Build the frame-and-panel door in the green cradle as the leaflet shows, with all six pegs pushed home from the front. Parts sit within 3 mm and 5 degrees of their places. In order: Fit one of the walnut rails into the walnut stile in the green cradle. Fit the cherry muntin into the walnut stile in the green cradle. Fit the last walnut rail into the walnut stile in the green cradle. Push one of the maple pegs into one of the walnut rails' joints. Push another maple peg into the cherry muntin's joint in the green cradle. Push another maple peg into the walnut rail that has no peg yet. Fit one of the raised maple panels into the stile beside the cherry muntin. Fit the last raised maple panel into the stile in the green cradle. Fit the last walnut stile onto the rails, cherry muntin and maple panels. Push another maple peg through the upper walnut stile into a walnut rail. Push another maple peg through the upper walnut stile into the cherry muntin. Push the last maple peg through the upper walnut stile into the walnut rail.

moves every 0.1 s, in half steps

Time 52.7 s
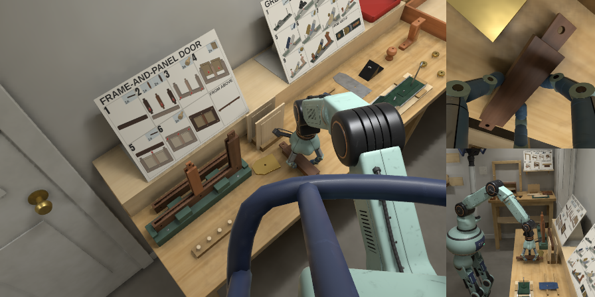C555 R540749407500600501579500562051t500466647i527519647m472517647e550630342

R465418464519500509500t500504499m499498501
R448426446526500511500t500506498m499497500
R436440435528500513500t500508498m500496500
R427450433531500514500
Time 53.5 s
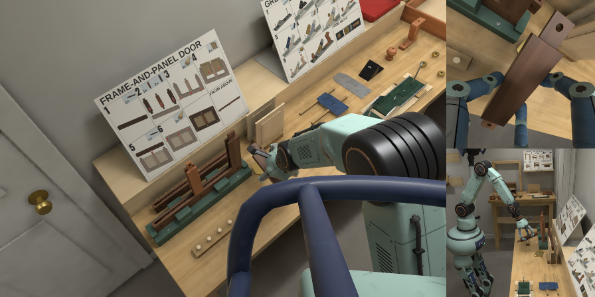C555 R513725384482589542580488559051t500466647i528519647m472517647e544600309

R412468444531496521500t500507498m502496497
R407468449529494523500t500509497m501495498
R406470453528494525500t500511496m501494499
R405474458526494528500
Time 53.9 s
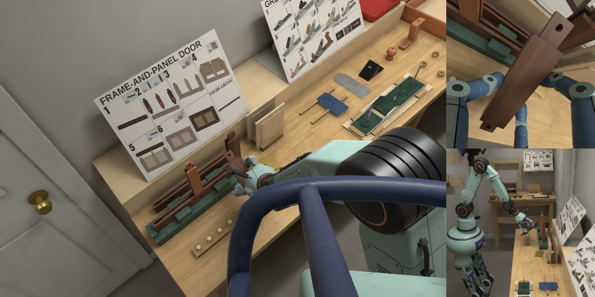C555 R493718373467573559580488559050t500467647i528519647m472517645e539597301

R404474462526492528500
R404476467525492528500
R402476467525494528500
R402478467526496528500
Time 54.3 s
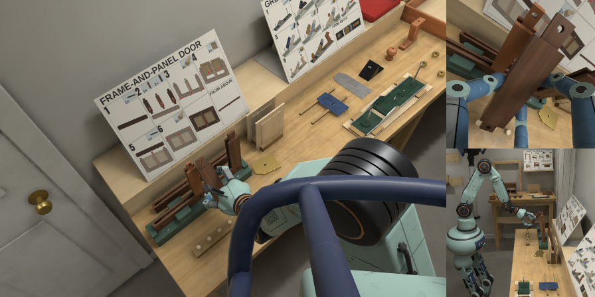C555 R471712366451553570579493561050t500468646i527520647m472517645e529600299

R400478470528496527500
R396480471528496527500
R397484473526496528500
R399488472526498528500
